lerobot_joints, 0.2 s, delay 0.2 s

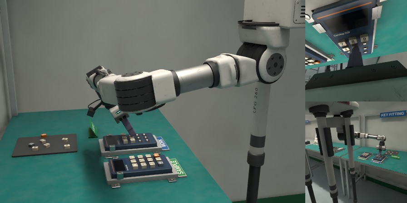R joints -9 83 97 101 -110 -88 96, 508 -322 53, -48 6 -88, -13 -99 0, 0. Torso joints 655. Base. Camera 844 862 508, -32 -91 -27, -94 33 0
{"j1.pos": -9.1, "j2.pos": 82.6, "j3.pos": 96.7, "j4.pos": 100.9, "j5.pos": -110.2, "j6.pos": -88.0, "j7.pos": 96.5, "grip.pos": 0, "t1.pos": 654.8, "forward.pos": 0.0, "left.pos": 0.0, "turn_left.pos": 0.0}

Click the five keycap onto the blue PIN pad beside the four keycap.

{"j1.pos": -9.4, "j2.pos": 83.0, "j3.pos": 96.0, "j4.pos": 101.8, "j5.pos": -110.2, "j6.pos": -88.4, "j7.pos": 95.5, "grip.pos": 0, "t1.pos": 653.5, "forward.pos": -0.1, "left.pos": -0.2, "turn_left.pos": 0.0}
